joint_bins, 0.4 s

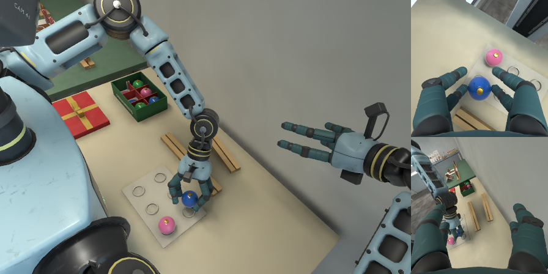R joints 52 49 -19 90 -66 88 -118, 520 -198 355, 13 88 -45, 91 -29 -30, 112, tips 19 -66 131, 19 66 131, -19 66 131, -19 -66 131. L joints 115 1 -133 99 -25 44 173, 318 -61 97, -40 -26 -88, -55 84 0, 41, tips 19 29 131, 19 -29 131, -19 -30 131, -19 30 131. Torso joints 699. Base. Camera 103 -323 743, 46 48 -75, 77 -63 7

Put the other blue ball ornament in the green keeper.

128 128 128 127 128 128 128 255 128 128 128 128 128 128 128 128 128 128 128 128 129 154 125 100 120 187 74 94 128 128 128 128 128 128 128 129 128 128 127 127 128 128 128 128
